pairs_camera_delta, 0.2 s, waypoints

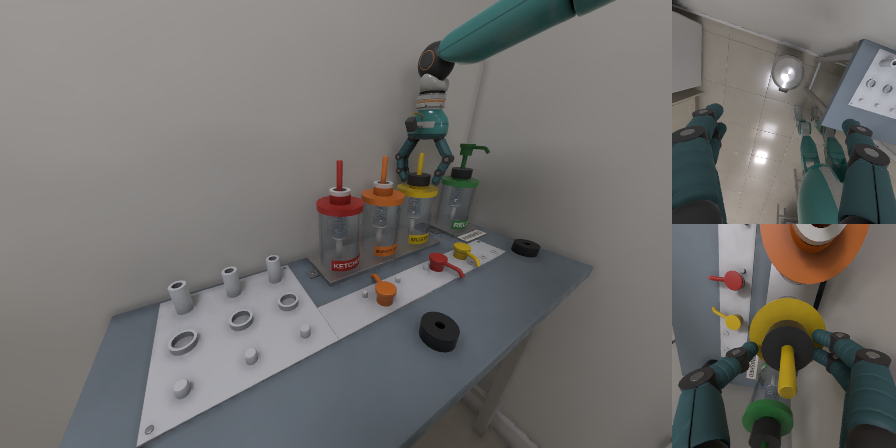R 210 -118 553, 1 93 37, -71 -26 66, 59, tips 0 -38 145, 12 39 147, -12 38 147. L -474 -57 -52, 0 91 41, 71 -28 64, 126, tips 0 75 145, 12 -74 147, -12 -74 147. Base. Head -45 24. Camera 296, 0 -91 -41

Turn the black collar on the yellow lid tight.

R: position x=+0 y=-1 z=+2 rotation rx=+0.0 ry=-24.2 rz=-9.9 grip=-1 thumb thumb_x=+0 thumb_y=+0 thumb_z=+0 index index_x=+0 index_y=-1 index_z=+1 middle middle_x=+0 middle_y=-1 middle_z=+1 | L: position x=+0 y=+0 z=+0 | base forward=+1 left=+0 turn_left=+0.0 | head pan=+0.1 tilt=+0.0
